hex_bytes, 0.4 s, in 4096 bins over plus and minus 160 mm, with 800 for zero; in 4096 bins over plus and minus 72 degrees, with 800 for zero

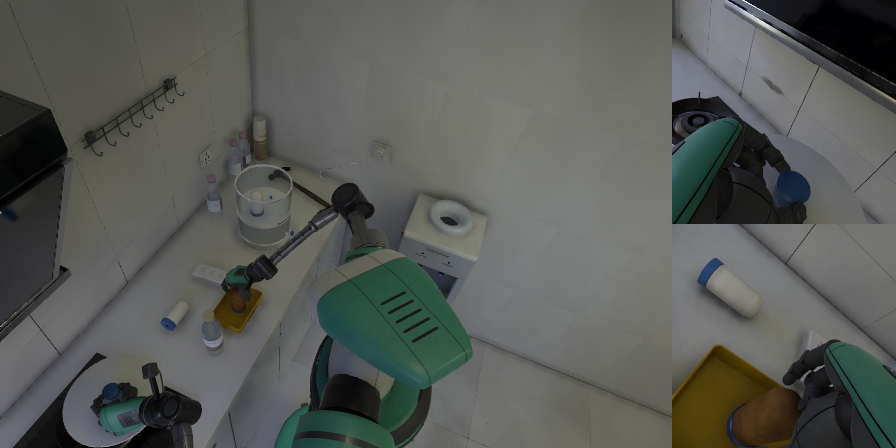R -207 1275 836, 0 100 0, -93 0 38, 44, tips 15 7 124, 15 87 125, 7 44 71, -10 41 63, -22 40 57. L -402 1020 386, -51 58 64, 78 1 62, 18, tips 15 -24 124, 15 -69 125, 6 -45 63, -10 -43 56, -22 -42 51. Base. Camera 1366, 8 73 68, 99 -11 0

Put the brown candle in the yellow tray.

8048046F18008008008CB8008008008008008008008008008007F68118067FD811800800800800800800F9C800800800800800800800800800800800800800800800800800800
